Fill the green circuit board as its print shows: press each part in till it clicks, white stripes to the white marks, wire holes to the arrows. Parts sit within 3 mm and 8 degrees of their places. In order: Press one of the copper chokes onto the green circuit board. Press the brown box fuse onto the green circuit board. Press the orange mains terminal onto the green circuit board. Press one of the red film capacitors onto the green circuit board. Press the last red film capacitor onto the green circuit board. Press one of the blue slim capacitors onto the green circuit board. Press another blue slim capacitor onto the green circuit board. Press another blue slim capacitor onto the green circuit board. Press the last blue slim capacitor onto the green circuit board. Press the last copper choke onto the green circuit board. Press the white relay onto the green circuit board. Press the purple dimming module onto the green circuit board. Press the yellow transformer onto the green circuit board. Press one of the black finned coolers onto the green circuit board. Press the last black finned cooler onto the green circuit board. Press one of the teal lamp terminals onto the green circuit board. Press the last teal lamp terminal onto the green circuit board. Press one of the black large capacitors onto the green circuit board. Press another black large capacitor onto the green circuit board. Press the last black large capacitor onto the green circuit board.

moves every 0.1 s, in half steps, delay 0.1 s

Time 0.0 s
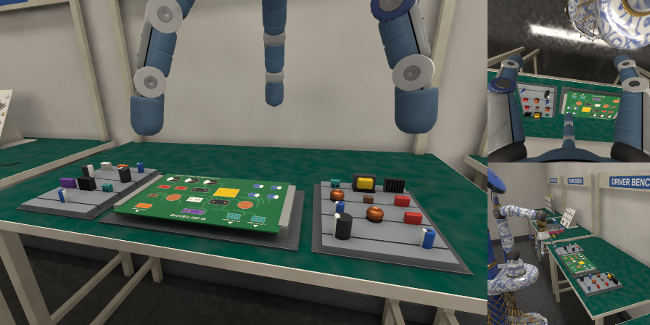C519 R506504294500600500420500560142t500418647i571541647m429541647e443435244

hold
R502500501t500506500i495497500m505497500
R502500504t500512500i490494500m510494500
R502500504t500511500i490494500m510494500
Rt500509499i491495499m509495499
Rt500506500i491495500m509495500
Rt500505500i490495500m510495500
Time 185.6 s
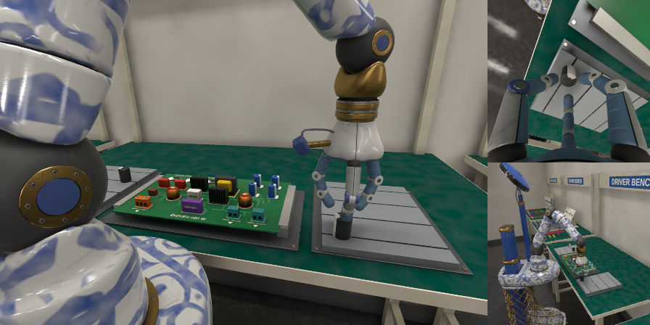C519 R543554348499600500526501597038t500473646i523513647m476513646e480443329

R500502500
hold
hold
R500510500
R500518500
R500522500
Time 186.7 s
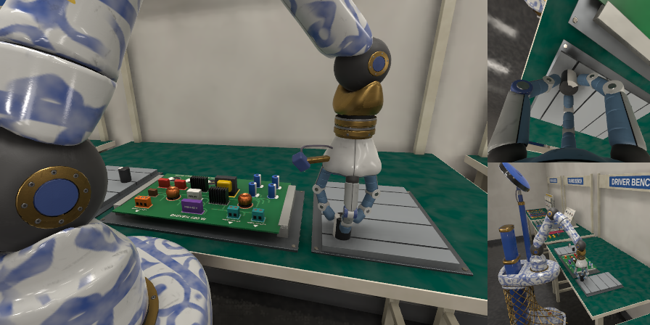C519 R543560348500600500526500597030t500477647i520512647m479512646e483445331

Rt500499500i500499500m504498500
Rt500501500i498498499m501500500
Rt500508497i490493495m509495496
Rt500515493i482490490m515491491
R500498500t500516493i480488489m518490490
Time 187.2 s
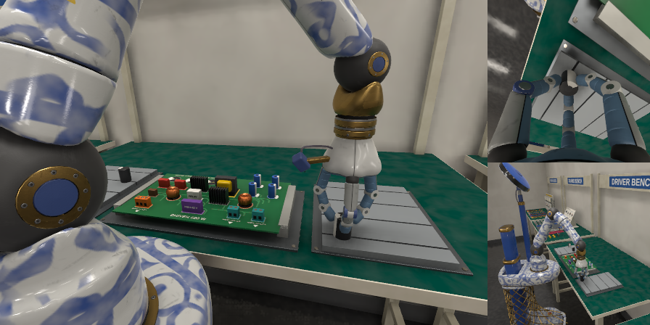C519 R543560348500600500526500597025t500479647i518510647m482510646e483445331

R500486500t500513494i484490491m514492492
R496470502t500512495m514492493
R480450514
R461438530
R433440551t500514493i482489490m516491491
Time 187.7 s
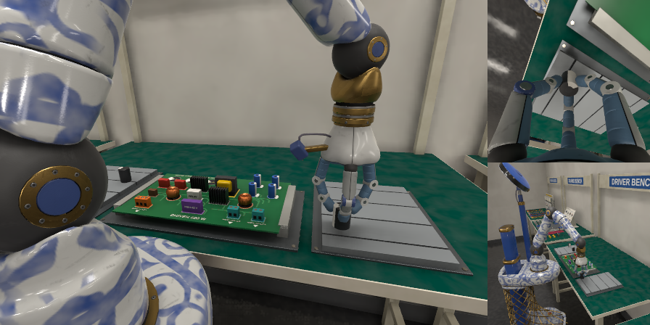C519 R541554349500600500526500597024t500480646i517511647m482510646e479443328

R411450568t500516492i480488488m518490490
R398468577t500517492i479486487m520489489
R395486579
R394496581
R394500581
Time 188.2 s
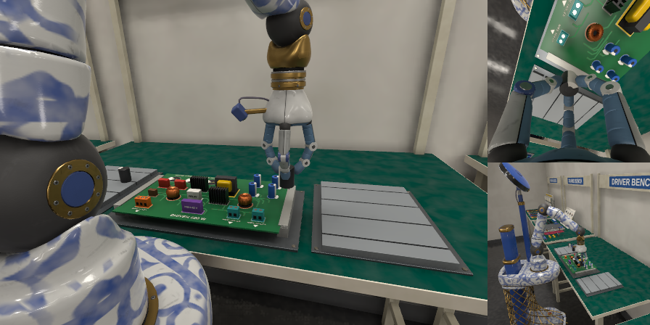C519 R517543367500600499526500597024t500480646i517511646m483510646e466438321

R394502581502498501500
R394502581e472506528
R394500581
R393502583
R396514580
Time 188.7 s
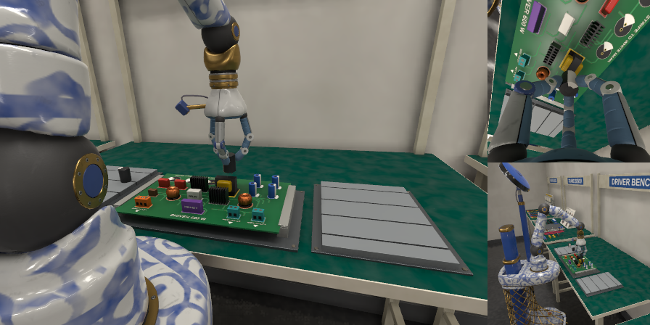C519 R488543390501600499525500597024t500480646i517510646m483510646e458439326

R402526575
R423536559
R449538539
R476532521
R494524506
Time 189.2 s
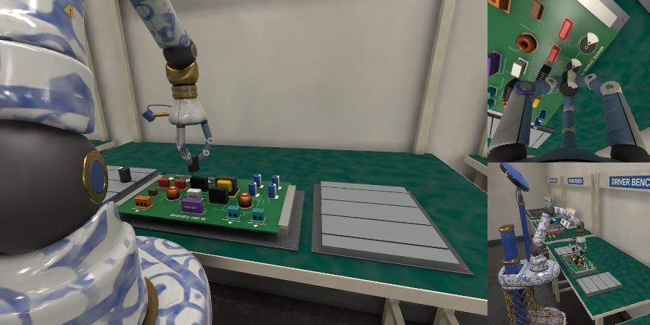C519 R465550407501600499525500597024t500480646i517510646m483510646e451444340

R500514500t500514494i482488490m516490491
R500506500t500512495i485490492m513491493
hold
hold
Rm513492493
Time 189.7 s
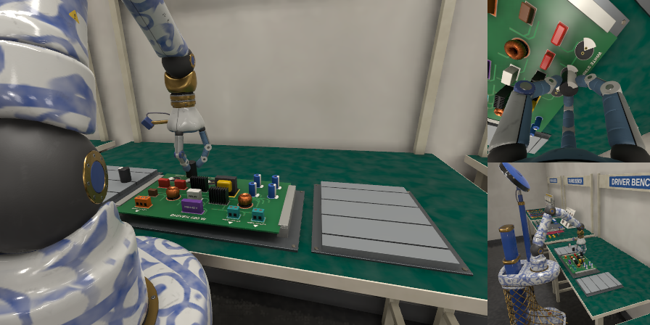C519 R464554408500600500525500597024t500480646i517510647m482510646e451445342

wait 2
R501502498
R501504498
R500506500
R500508500
R500508500
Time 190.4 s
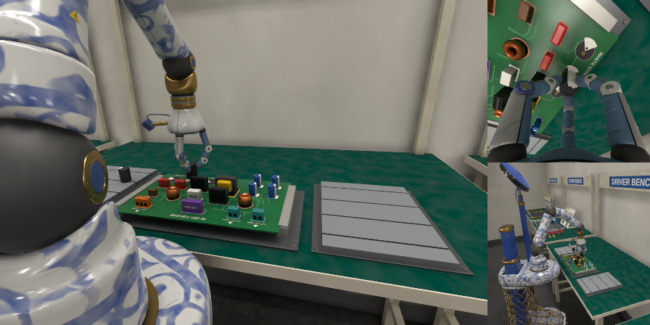C519 R464555408500600500525500597024t500480646i517510647m482510646e451446342

R500506500
Rt500513494i484489491m514491492
Rt500515493i482487490m516490491
Rt500517492i480486488m518489490
Rt500518491i479486487m519489489
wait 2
R501510498t500526485i470480477m529483479
R501518498t500533478i461476465m537478468
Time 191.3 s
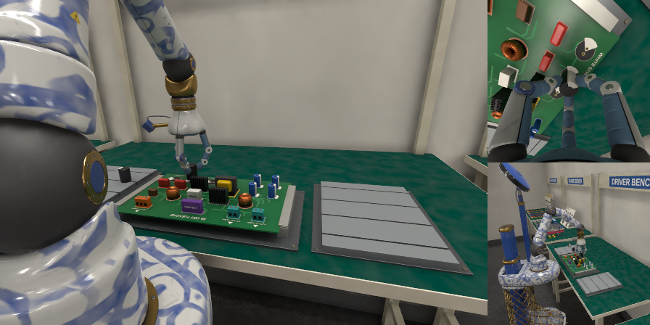C519 R464555408500600500525500597024t500480646i517510646m483510646e451446343

R500522500t500534477i461476464m538478467
R500524500
R500524500i461475465m537478468
R500522500i461476464m538478467
hold
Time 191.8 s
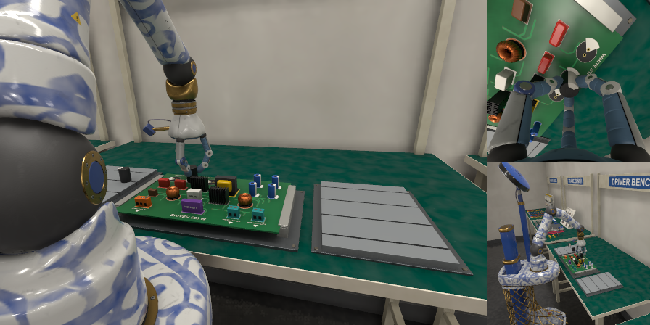C519 R464558408500600501525499597022t500482645i516511645m483510645e451447344

hold
R500514500
R500506500
R500502500
R500498500
R500496500
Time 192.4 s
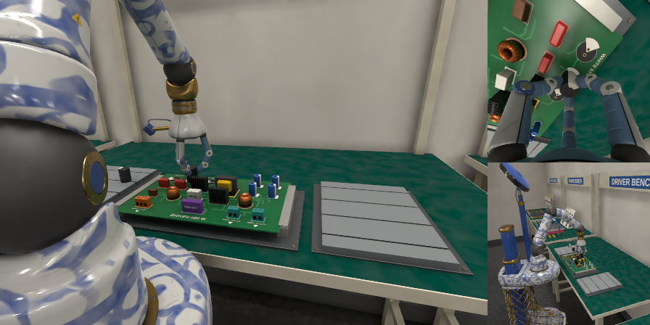C519 R464557408500600500525500597022t500482645i516511646m483510645e451447343

Rt500530481i463477468m536479470
Rt500531480i462477467m537478469
Rt500532479i461476465m538478467
R500498500t500526485i468480476m531482477
Rt500509496i488492494m512493494
R500500500t500499500i500500501m500500501
Rt500499500i501501500m499501500
Rt500499500i501501500m499501500
Rt500499499i501501499m499501499
Rt500499499
Rt500499499
hold
R500492500
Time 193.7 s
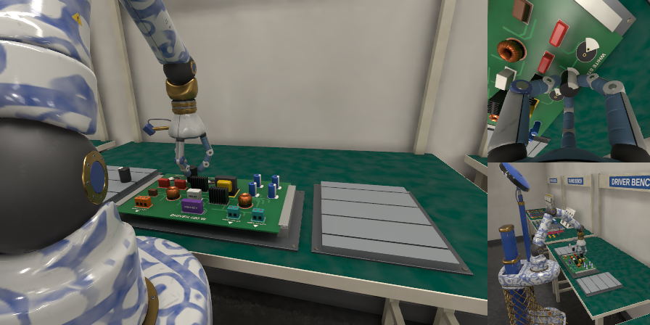C519 R464557408500600500525500597029t500478645i519513646m480512645e451447343

R500478500
R500466500t500499500i501501500m499501500
R498456499
R486460503500498500500t500498501i503501500m498501500
R463478508500494500500t500497501i503501500m498501501
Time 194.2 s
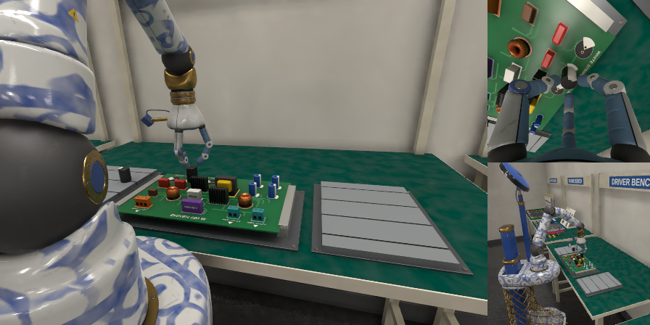C519 R464550408500600500525500597031t500477645i520513646m480512645e451444340

R430492516500490500500m498501501e471504506
R397496525500486500500t500498501i502500501m498501501
R377500527500482500500
R371500528499480502500t500499501
R373502529499482502500
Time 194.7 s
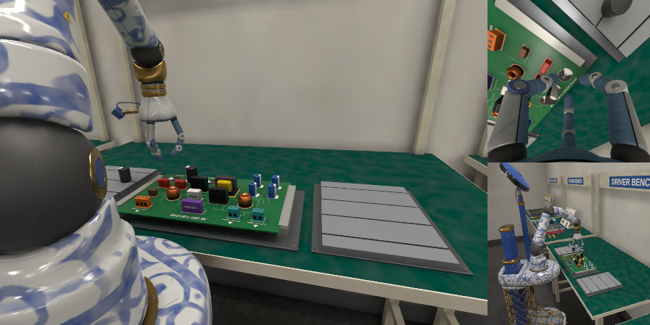C519 R442547413501600500514500599037t500474646i523514647m477514646e444446341

R381508527500484500500
R409518520502486501500
R445526514
R474528505501496503500
R492524502
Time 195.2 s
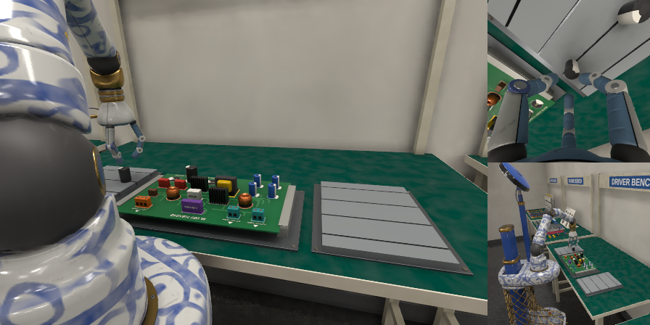C519 R415551420501600500501500600038t500473647i523514647m477514646e433453349

R500516500
R502508501
hold
hold
hold
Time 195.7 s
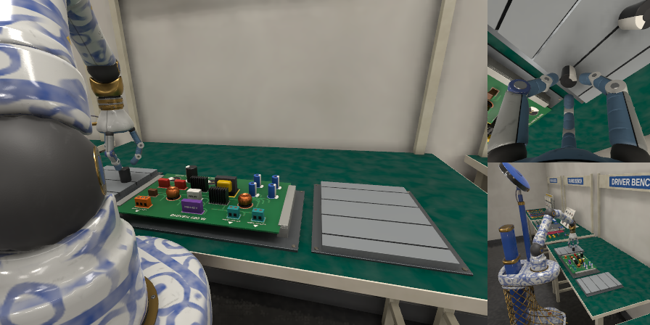C519 R413555420500600500500500600038t500473647i523514647m477514646e433455350

R500508500
R500518500
R500522500
R500520500t500503500i497498500m502499500
R500514500t500506500i495497500m504497500
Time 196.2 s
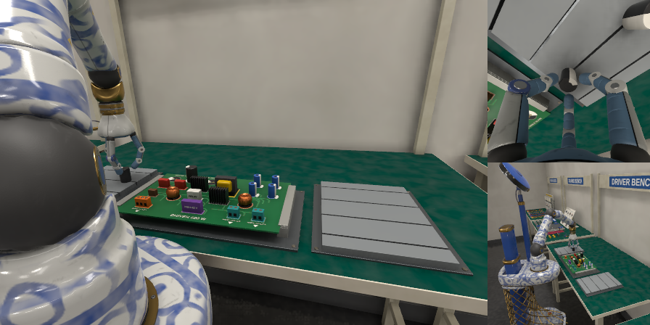C519 R413559420500600500500500600038t500473647i523514647m477514646e432456351

R500508500
Rt500506500i495497500m504497500
Rt500501500i495497500m504498500
Ri499499499m504498500
Rt500506498i494496497m505497498
Rt500513494i486492492m512493493
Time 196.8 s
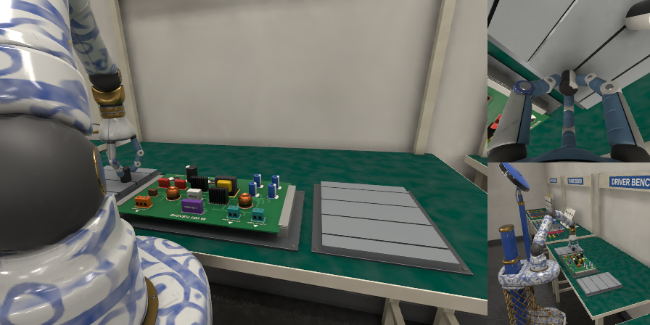C519 R413560420500600500500500600027t500478647i519511647m482511647e432456352

Rt500517492i480489489m518490490
R500498500t500513494i484491492m514491492
R501484498
R505468499
R529452494
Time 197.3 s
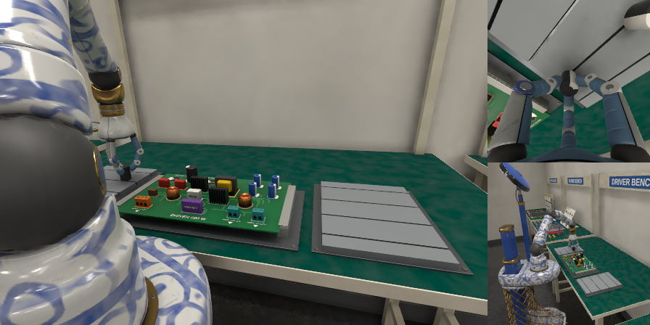C519 R413558420500600500500500600024t500480646i517510646m482510646e432456352

R558444488t500513494i484490491m515491491
R591450480t500515493i482488490m517490490
R615466475t500517492i480487488m519488489
R622488475i479487487m520488488e540476472
R614504477
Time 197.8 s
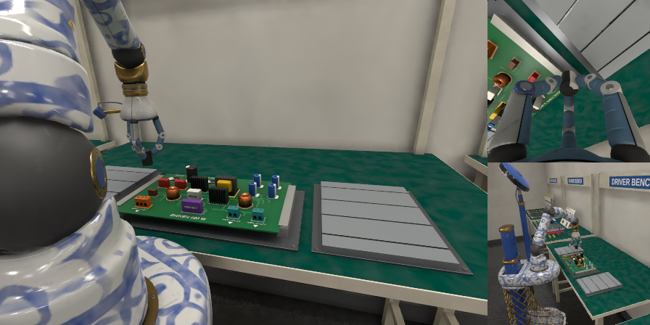C519 R436547415499600501500499600024t500480646i517510646m483510646e442447344

R578518481
R544528489
R518526497t500515493i482489490m517490490
R504520500t500512495i485491493m514491493
R500512500
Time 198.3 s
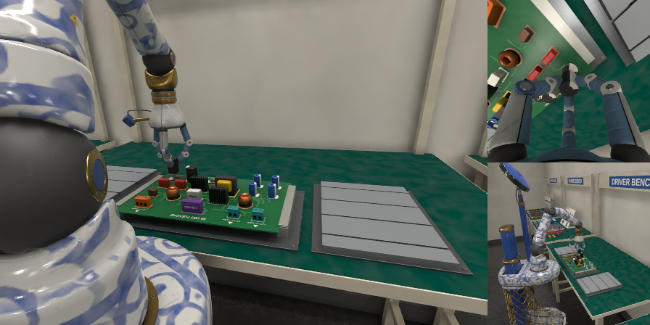C519 R451552412499600500500500600024t500480646i517510646m483510646e448446343

Ri485491492
R500502500
hold
hold
hold
R500502500
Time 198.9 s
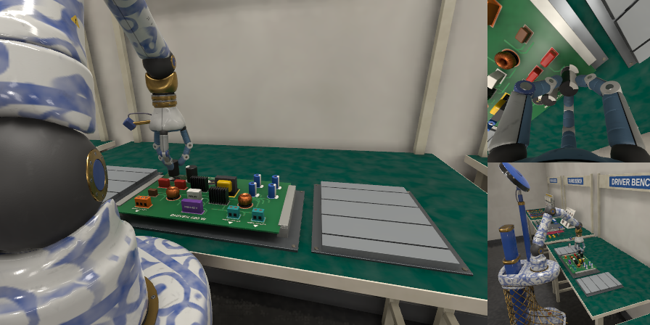C519 R451554412500600500500500600024t500480646i517510646m482510646e447447344

R500506500
R500508500
R500508500
R500508500
R500506500
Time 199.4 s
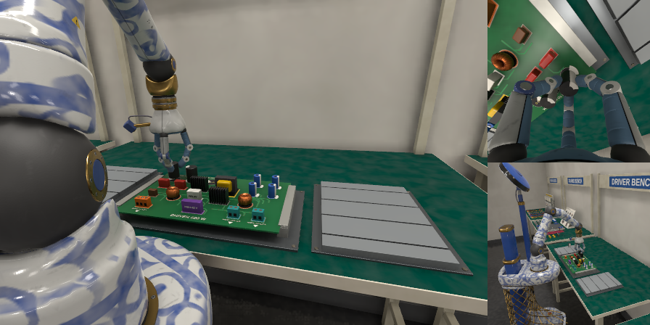C519 R451555412500600500500500600024t500480646i517510646m482510646e447447344

Rt500514494i483489491m516490491
Rt500516492i481488489m518489489
R500506500t500518492i480487488m520488488
hold
Rt500517492i479487488
R500504500
Rt500521490i475485484m524485485
R500512500t500531481i464479470m535479471
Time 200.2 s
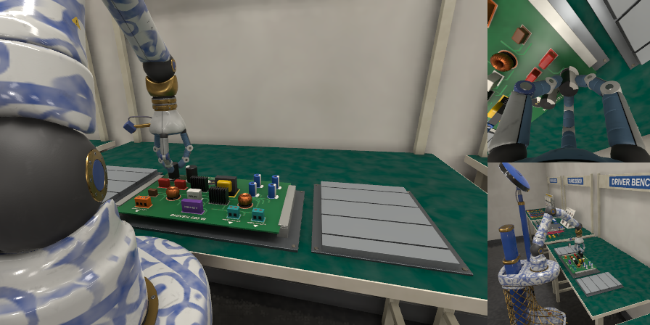C519 R451556412500600500500500600024t500480646i517510646m483510646e447447345

R500520500t500534477i461477465m538477466
R500524500
R500526500i461477465m538478467
R502524501
R502524501
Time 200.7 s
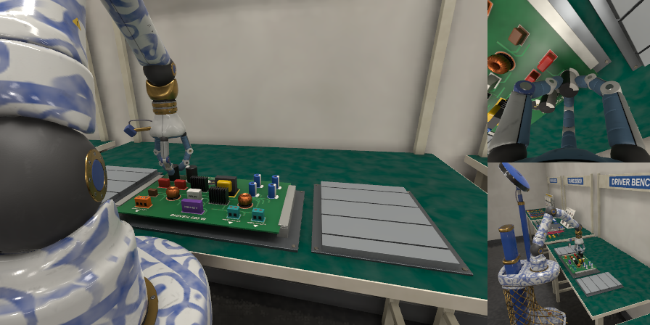C519 R451558412500600500500500600022t500482645i516510645m483510645e447448346

hold
R500524500
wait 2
R502516501
R502508501498500499500
R500502500
R500498500
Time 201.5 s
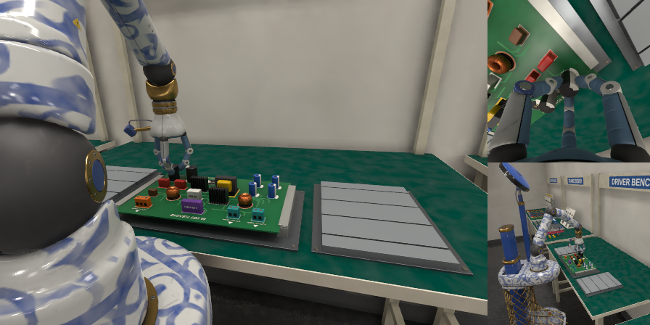C519 R451558412500600500500500600022t500482645i516510645m483511645e447448345

R502496501
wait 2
R500498500t500518491i477487486m522487487
R500500500t500501500i499500500m501500500
Rt500499500i501500500m499500500
Rt500499500i501500500m499501500
Rt500499499i501500499m499501499
Rt500499499i501501499
Rt500499499
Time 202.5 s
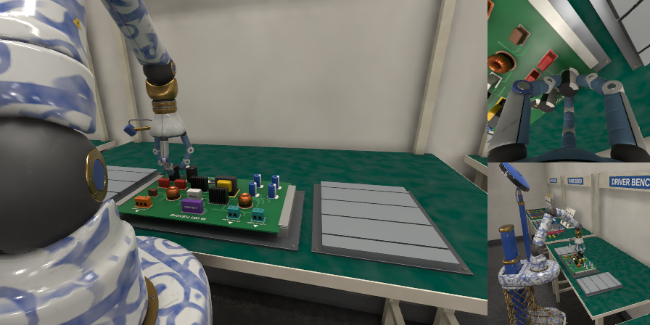C519 R451557412500600500500500600029t500478646i519511646m481512645e447448345

hold
R500492500
R500478500
R498466499500498500500t500498501i502501501m498501501
R495458501500494500500
R475462506500480500500t500497501i503501501m497501501
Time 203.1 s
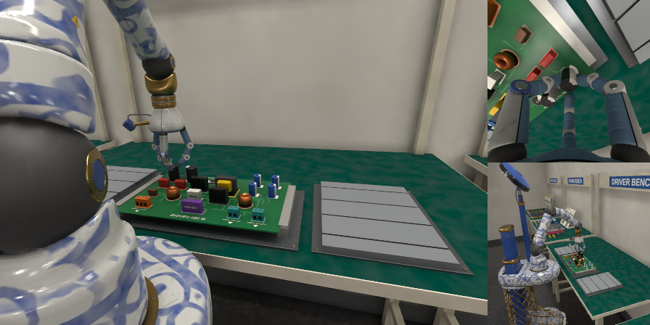C519 R451553412500600500499500600030t500477645i520512645m480512645e448447343

R448476513500456500500
R422490519500432500500t500498501
R403498522500416500500m498500501
R395500524500410500500t500499500i501501500
R394500525500408500500
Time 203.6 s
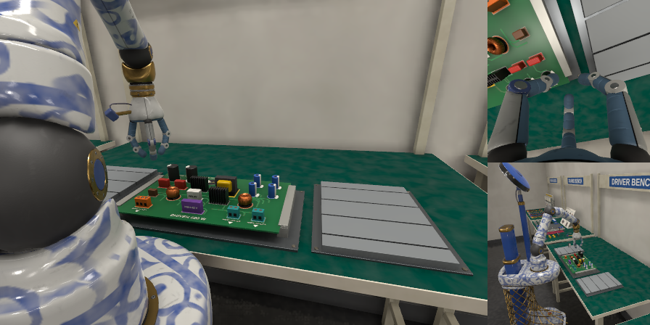C519 R434547416500600500452500588036t500474647i522513646m478513646e445447344

R394500525500408500500
R392502524500408500500e465534535
R392502524501408503500e462538536
R392500524501408503500
R398502523502412501500
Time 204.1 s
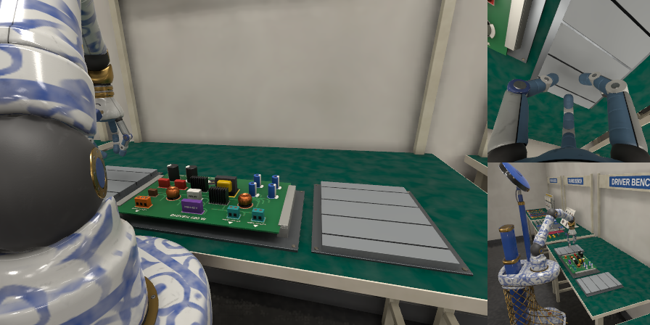C519 R404548423501600499402501517038t500473646i523514646m476513647e436457354

R403508522502416501500
R426516519499434502500
R456526511499460502500
R481528505502482501500
R493524500
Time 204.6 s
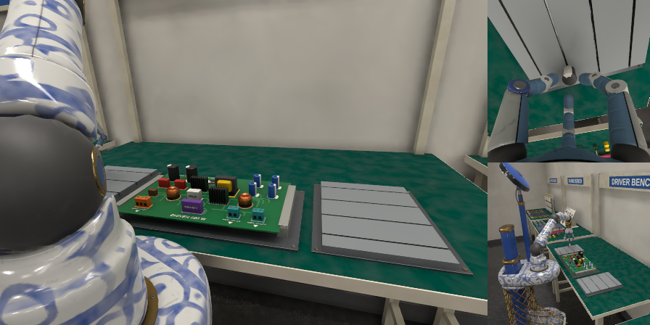C519 R382551428501600498412500452038t500473646i523514646m476513647e427471364

R498516499
R500508500
hold
hold
hold
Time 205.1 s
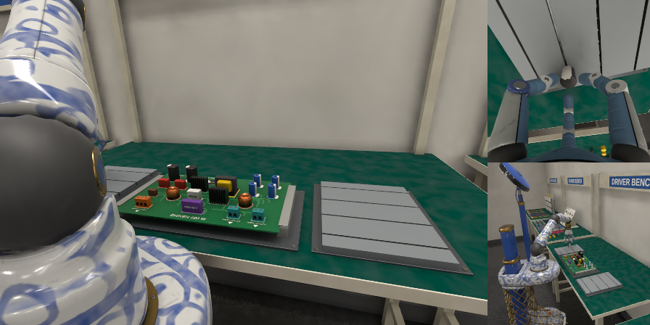C519 R381555428501600500413500450038t500473646i523514646m476513647e426472364

R500510500
R500518500
R499520502
R502520501t500502500i498499500m503499499
R500516500t500504500i497498500m505498499
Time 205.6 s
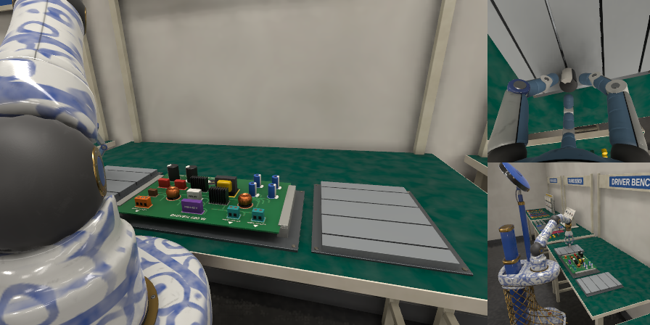C519 R381559429501600500413500450038t500473646i523514646m476513647e426473365

R500508500i497498500m505498500
Rt500504500i496498500m504498500
Rt500504500i496498500m503498500
Rt500504500i496498500m504497500
Rt500501500i499499500m501499500
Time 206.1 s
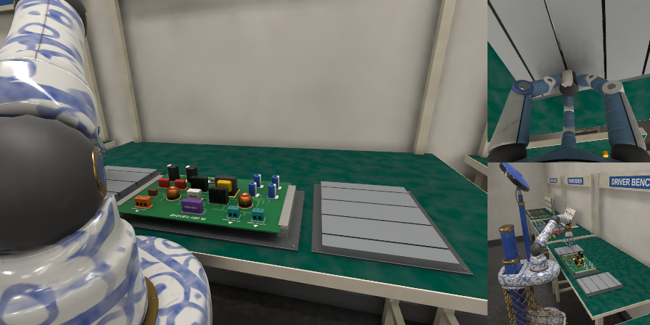C519 R381561429501600500413500450028t500478647i519511647m481511647e426474365

Rt500506497i492495496m509495496
Rt500513494i484490491m517490491
R500498500t500517492i479488488m521488487
R500486500i480488488
R503470499
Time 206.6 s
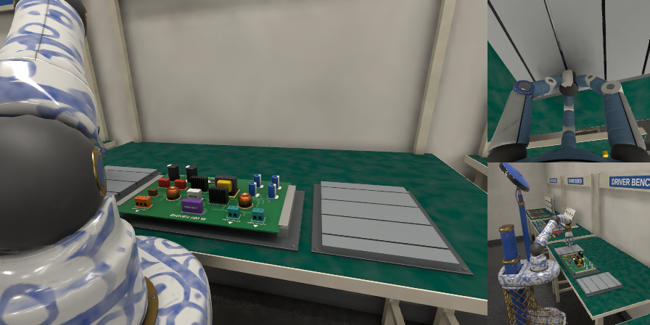C519 R381560429501600499413500450024t500480646i518510646m483510646e426474365

R515452495500512500500
R530438492500528500500
R557432487500552500500
R579438480500574500500
R593454476500586500500
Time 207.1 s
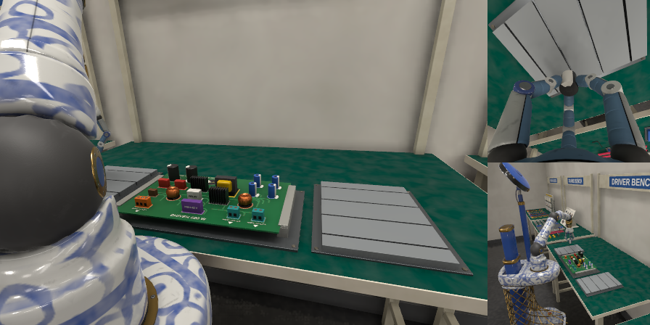C519 R391545426500600500402500478024t500480646i518510646m484510646e430465360

R598472477498590499500
R599488475498592499500
R598496477498592499500
R596498476498590499500
R596500476498590499500e517474464
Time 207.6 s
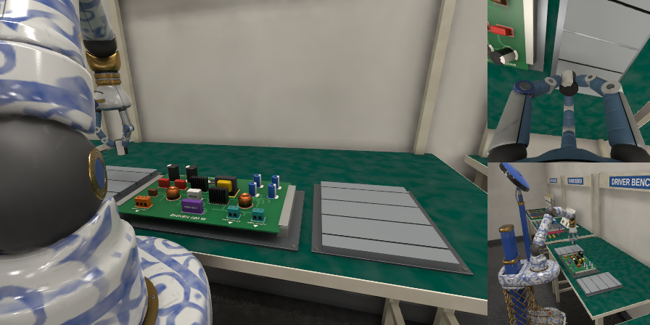C519 R417540420500600500420500561024t500480646i518510646m484510646e440451348

R598500477500592500500
R598498477500592500500
R599498475498590499500
R596498476498590499500
R595500477498590499500
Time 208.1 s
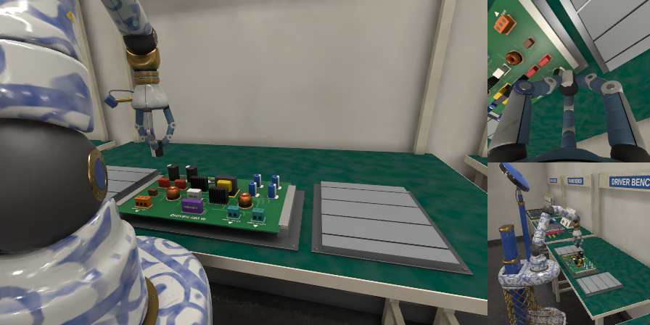C519 R444540413500600500496500600024t500480646i518510646m484510646e446444339

R596500476498590499500
R596504476498590499500
R595510477501588498500
R581524481501576498500
R563536484500560500500
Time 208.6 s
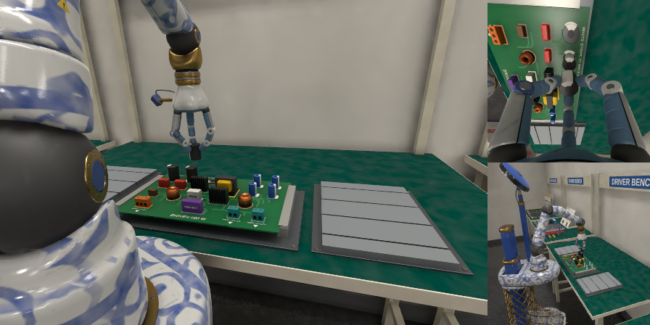C519 R470542406500600500573500568024t500480646i518510646m484510646e452442336

R537542492500534500500
R516542496499514497500
R503532499e492510518
R498522499500500500500e493508512
R500512500
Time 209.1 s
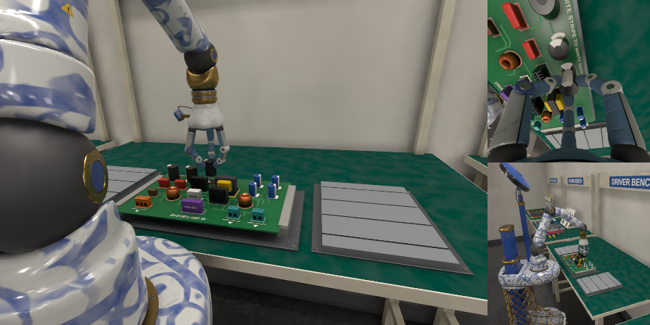C519 R477552404500600500587500549024t500480646i518510646m484510646e453445341

R500506500
hold
hold
hold
R501502498
R501506498
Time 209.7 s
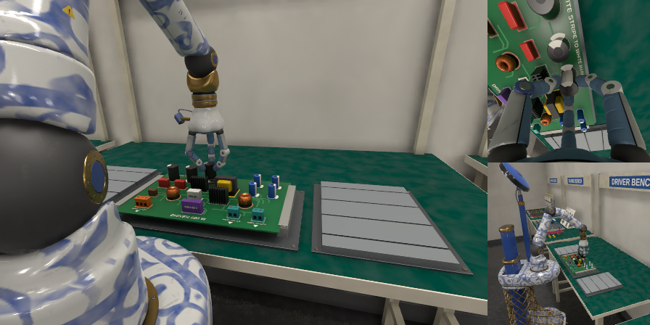C519 R477554404500600500587500550024t500480646i518510646m484510646e452445342

R500510500
R500510500t500516492i481488489m519489489
R500508500
hold
R500506500
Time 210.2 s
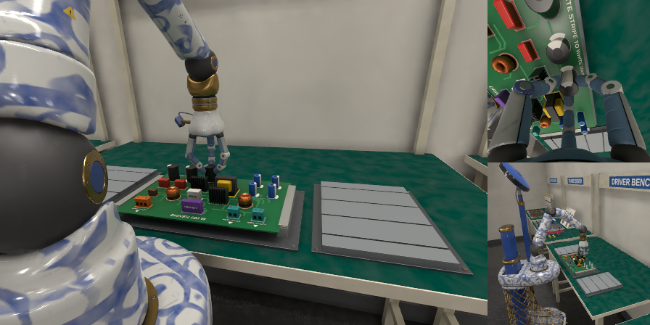C519 R477556404500600500587500550024t500480646i518510646m484510646e452446343

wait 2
R500512500t500519490i477485485m523486486
R500520500t500529481i465479471m534480472
R501524498t500532478i462477467m537478468
R501526498t500532479i462478467m537478467
R500526500
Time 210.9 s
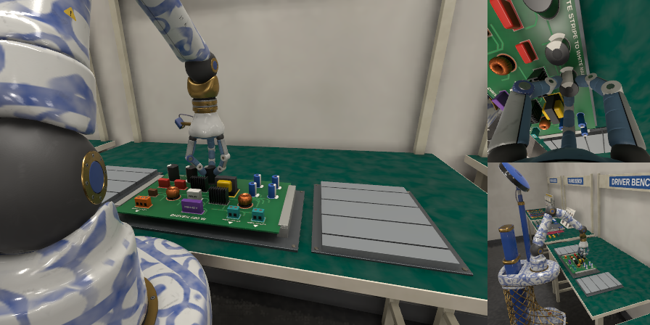C519 R477557404500600500587500550022t500481645i517510645m485510645e452447344

R498524499
R500524500
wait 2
R500516500
R500508500
R500502500
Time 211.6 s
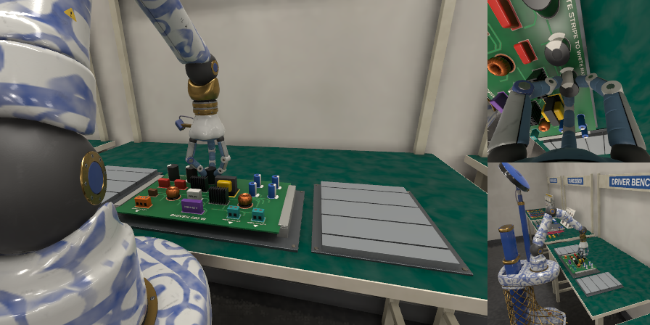C519 R477558404500600501587500550022t500481644i517510645m485510645e453447344

R500498500
R500496500
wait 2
R500500500t500517492i478487487m522487487
Rt500500499i499500500m501500500
Rt500499500i501500500m499500500
Rt500499500i501501500m499501500
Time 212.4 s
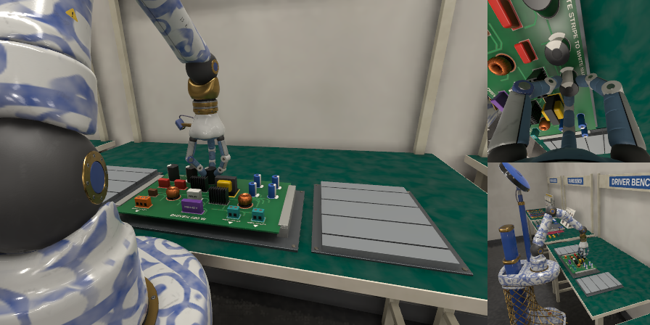C519 R478557404500600500587500550025t500479645i519511646m483510646e453446344

R498502499t500499500
hold
R500500500m500500499
R500488500
R500474500t500499499i501500499m499500499
R500454500t500491500i508504500m491504500
R499438495t500488501i510506500m486507500
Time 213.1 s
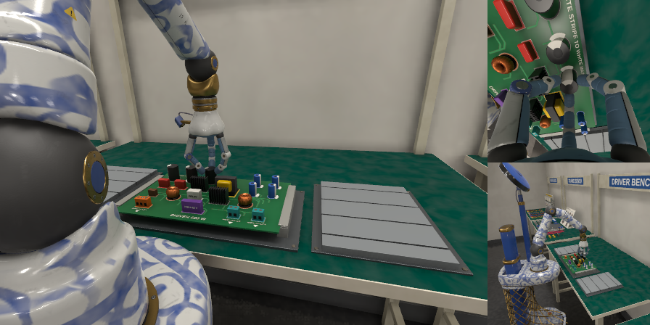C519 R477555404500600500587500550029t500478645i520512646m481512645e452446342

R495428476i509505501m489506501
R491426453t500494501m494503501
R486430429i503501501
R485440416
R488460435
